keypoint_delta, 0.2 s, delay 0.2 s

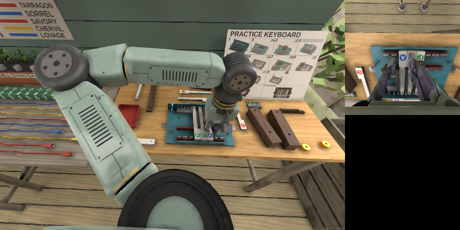R 145 429 268, 0 100 0, -100 0 3, 31. Base. Camera 497, 0 78 62, 100 0 0

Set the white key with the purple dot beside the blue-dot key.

R509491552499501520497500479 B500500500
